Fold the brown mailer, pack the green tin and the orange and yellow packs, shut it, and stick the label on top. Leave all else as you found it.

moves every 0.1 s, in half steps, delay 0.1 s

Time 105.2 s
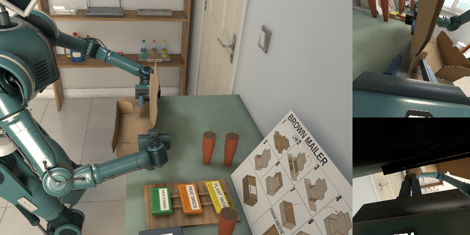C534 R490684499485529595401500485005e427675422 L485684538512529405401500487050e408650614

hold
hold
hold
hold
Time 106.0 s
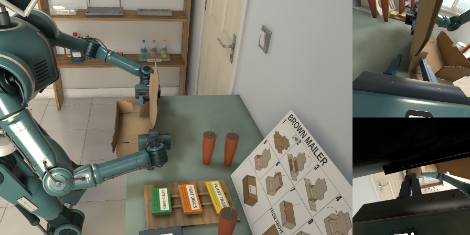C534 R490684499485529595401500485005e427675422 L485684538512529405401500487050e408650614

L503496493500500500460
L503498493500500500460
L501498494
L502498496
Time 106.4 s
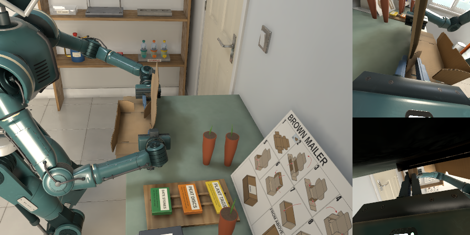C534 R489684499485529595401500485005e427675422 L485683537512530405401500487019e409650614

L501498494
L503498493
L504498495
hold
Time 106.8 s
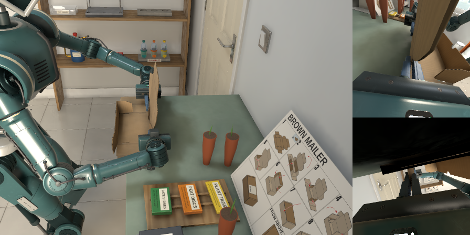C534 R490684499485529595401500484005e427675422 L485683536511530405401500489007e409650614

R498502504
hold
L503498498500496500540
L496498501500496500540
